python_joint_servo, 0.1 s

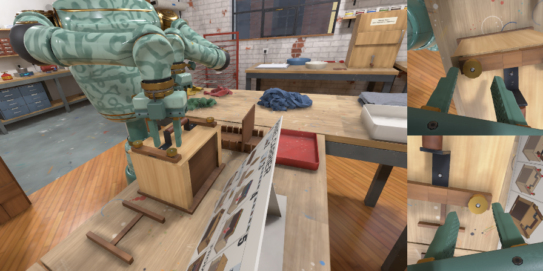R joints 82 9 -88 53 115 -103 119, 562 -83 230, -1 0 -100, 68 74 0, 44. L joints 57 23 -66 113 117 -139 -135, 363 74 232, 0 0 -100, 100 5 0, 44. Torso joints 516. Base. Camera 962 -253 457, -73 51 -46, 60 80 -7
right.servo_j([1.433, 0.159, -1.536, 0.927, 2.001, -1.794, 2.073])
right.gripper.move(0.044)
left.servo_j([0.998, 0.407, -1.155, 1.970, 2.039, -2.432, -2.359])
left.gripper.move(0.044)
torso.move(0.516)
base.move(0.000, 0.000, 0.000)

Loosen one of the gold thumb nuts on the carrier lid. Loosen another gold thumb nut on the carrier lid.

right.servo_j([1.414, 0.139, -1.537, 0.892, 1.979, -1.772, 2.050])
left.servo_j([0.960, 0.410, -1.149, 1.973, 1.997, -2.425, -2.377])
